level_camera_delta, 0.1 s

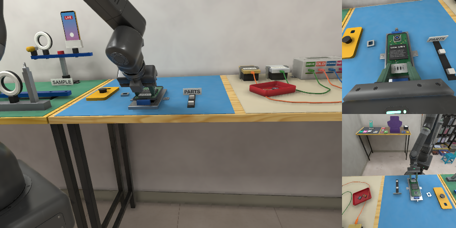R -100 193 748, 9 70 71, 99 0 -12, 44. Camera 1100, -2 35 94, 100 6 0

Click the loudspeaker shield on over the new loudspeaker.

R499505500499500500515
